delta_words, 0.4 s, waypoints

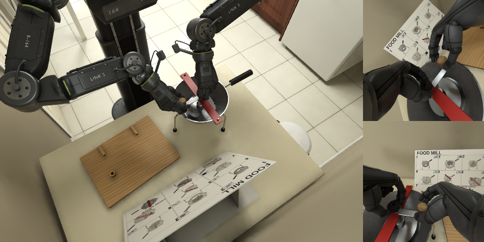R -2 674 432, 63 75 21, 31 0 -95, 28, tips 12 19 104, 20 60 106, 5 60 105, -9 34 55, -18 33 50. L 57 676 469, 0 100 0, -21 0 98, 22, tips 13 -21 105, 20 -56 106, 6 -55 105, -9 -34 55, -18 -33 49. Base. Camera 857, -1 88 47, 100 1 0

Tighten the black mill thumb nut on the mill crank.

R right 0 ccw 1 close 1t500500500i500500500m500500500r500501499l500500500 L down 1 cw 32 close 17t501483495i499508498m499505498r500500497l501499497 B500500500
